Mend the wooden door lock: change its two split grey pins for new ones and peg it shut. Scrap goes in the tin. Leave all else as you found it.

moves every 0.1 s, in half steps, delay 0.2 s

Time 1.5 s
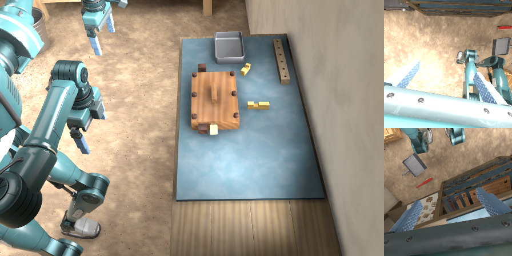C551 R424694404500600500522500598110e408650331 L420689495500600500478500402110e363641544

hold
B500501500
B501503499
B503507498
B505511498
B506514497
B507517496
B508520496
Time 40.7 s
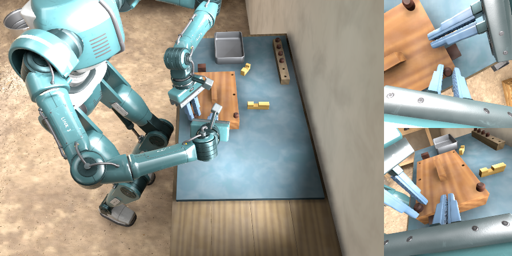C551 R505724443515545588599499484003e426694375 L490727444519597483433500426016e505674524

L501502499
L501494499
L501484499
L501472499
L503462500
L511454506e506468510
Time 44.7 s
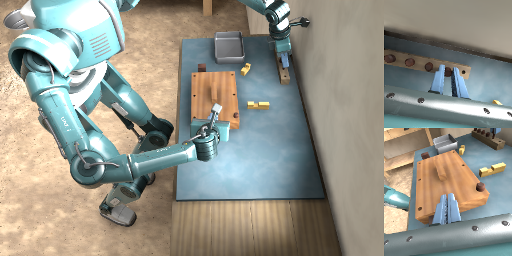C551 R506724443515545588599499484003e426694375 L572729502526597499498500400015e506672558

L501514499
hold
hold
L501502499500500500512
hold
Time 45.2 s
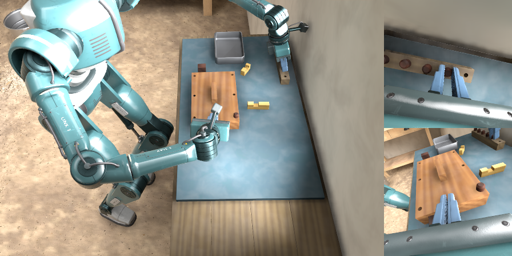C551 R506724443515545588599499484003e426694375 L572731502526596499498500400015e506673557

hold
hold
L503500500501500501505
L503486500
L499472496500502500500
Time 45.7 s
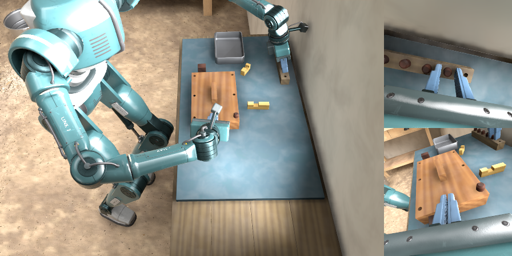C551 R506724443515545588599499484003e426694375 L572731502526597500498501400032e506673557

L487468482500506500500
L472470466499512501500
L456474441499520501500e503486492
L441476424500526500500e504484486
L430480412500530500500
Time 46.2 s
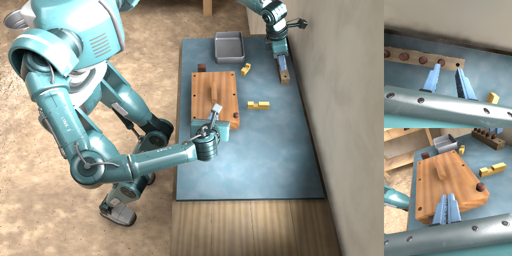C551 R506724443515545588599499484003e426694375 L566723495526597497489500401032e507670557

L426486408501532501500
L429490408501532501500
L428492406500532500500
L426494408500532500500e502494451
L425498406499532501500e501494441
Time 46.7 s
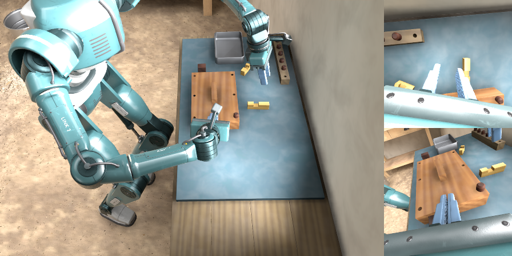C551 R506724443515545588599499484003e426694375 L544719468524597489457500410032e508669547

L428502409499532501500
L430506412500530503500
L442512426500526500500
L455520443500520500500
L475526469
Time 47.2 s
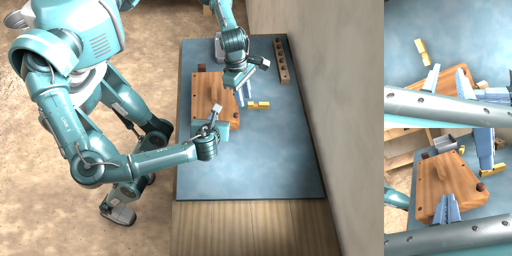C551 R506724443515545588599499484003e426694375 L527719447520597484436500423032e507669531

L494528487499504501500
L501520499
L503508500500500500500
hold
L501502499
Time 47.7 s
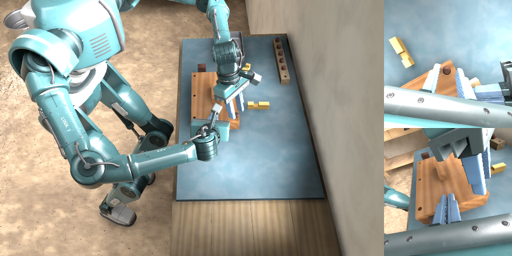C551 R506724443515545588599499484003e426694375 L523724443519597482432500426032e506672528

hold
hold
L503502500
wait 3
L501514501500500500496
L503524503501500501475
L503520500
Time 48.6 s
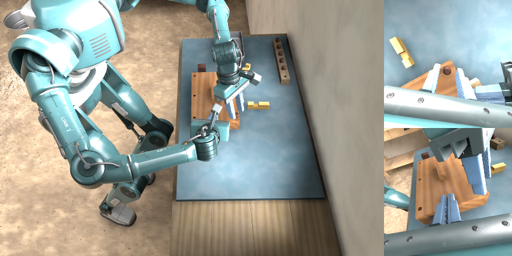C551 R505724443515545588599499484003e426694375 L523725443519597482432500426032e506673528

L501508499500500500500
hold
L503502500
L503494500
L503484500e503482500
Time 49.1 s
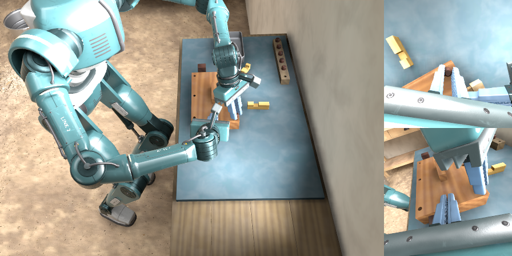C551 R505724443515545588599499484003e426694375 L523727443519597482432500426015e506674528

L503474500
L503462500
L508454506499498499500
R496524498 L518456514499494499500
R497508500 L540474537500484500500
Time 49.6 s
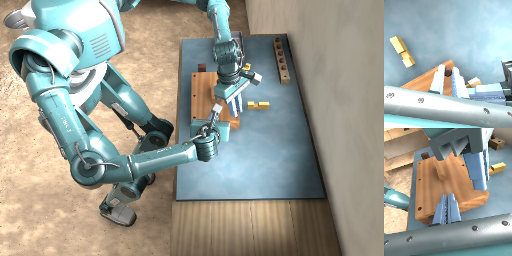C551 R505724443515545588599499484003e426694375 L524721444519597482433500426015e506670529

R499490501493500504533 L560484559501474501500
R501474513489498502500 L576490577501468501500
R502464530481496503500 L584494586501464499500
R502468560464492505500 L585500587501462499500e503492548
R503470582451486505500 L587506589500462500500e502494544
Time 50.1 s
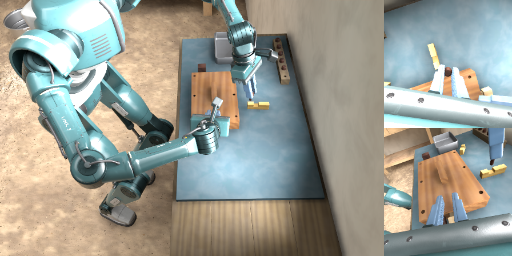C551 R505720446512552584599500486027e428690375 L540716460523597488452500412015e508668540

R506478591446484505500 L588508590500462500500e499500538
R506492585446486502500 L587512589500464500500e498504531
R503506561459490502500 L580518581500466500500e499506520
R502516536474494501500 L572522575501468499500e499506511
R502514517 L553524554501476499500e500506503
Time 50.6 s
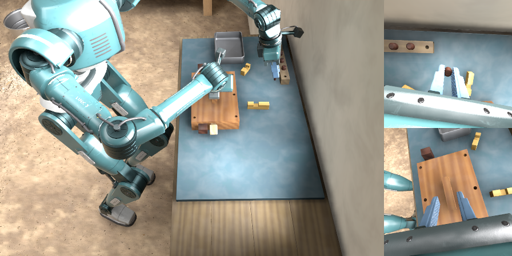C551 R507716467501584554600500498036e450673388 L564719484525597496485500401015e508668549

R500506506 L532524533500486500500
L513516515
L504506504
hold
hold
